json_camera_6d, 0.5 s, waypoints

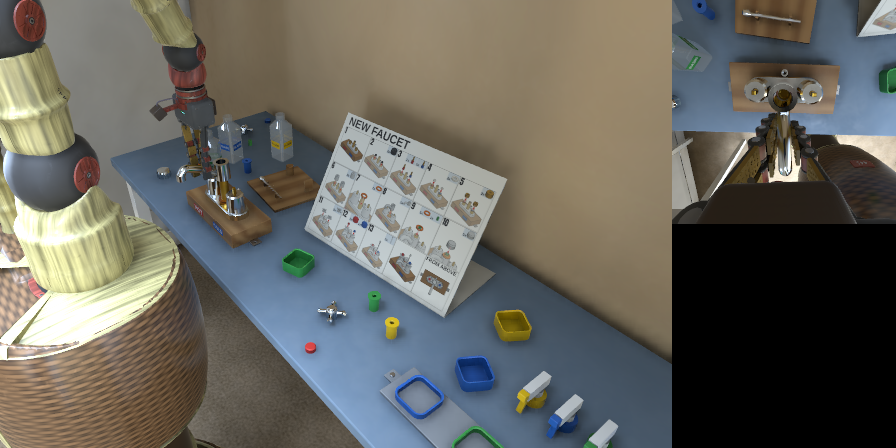R -309 -128 1282, 0 81 59, 67 44 -60, 18. Base. Camera 809, 0 -81 -59
{"arm": {"position": [-0.309, -0.128, 1.282], "rotation": [0.743, -0.391, 0.543, 0.669, 0.435, -0.602], "gripper": 0.018}, "base": [0.000, 0.000, 0.000]}

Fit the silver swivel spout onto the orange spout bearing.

{"arm": {"position": [-0.307, -0.112, 1.291], "rotation": [0.712, -0.409, 0.571, 0.702, 0.417, -0.577], "gripper": 0.010}, "base": [0.000, 0.000, 0.000]}
